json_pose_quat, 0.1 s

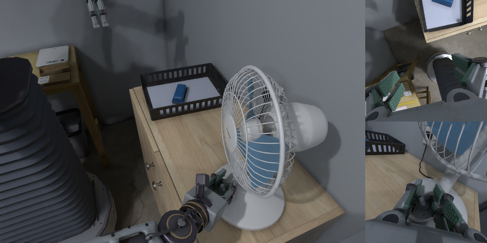R 665 -483 69, 81 46 -38, 49 -87 0, 30. L 476 168 304, 0 0 -100, 0 -100 0, 112. Camera 440 -749 612, 26 68 -69, 93 -37 -1
{"right": {"position": [0.665, -0.483, 0.069], "rotation": [0.142, -0.802, -0.213, -0.540], "gripper": 0.030}, "left": {"position": [0.476, 0.168, 0.304], "rotation": [0.001, -1.000, 0.000, 0.001], "gripper": 0.112}}

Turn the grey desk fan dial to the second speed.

{"right": {"position": [0.664, -0.483, 0.070], "rotation": [0.114, -0.812, -0.170, -0.546], "gripper": 0.020}, "left": {"rotation": [0.001, -1.000, 0.000, 0.000]}}
